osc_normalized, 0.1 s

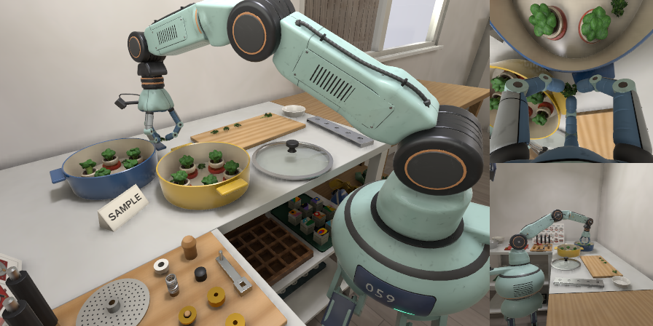R 45 -647 87, 12 6 -99, -90 -41 -13, 22, tips 0 -20 132, 15 9 132, -17 10 132. Base. Camera 481 -28 395, -71 -52 -48, -57 82 -4

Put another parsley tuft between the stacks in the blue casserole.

[0.145, -0.009, 0.001, 0.007, -0.007, -0.057, 0.89, 0.000, 0.000, 0.000, 0.000, 0.000, 0.000, 0.000, 0.000, 0.000, 0.000, 0.000, 0.000]
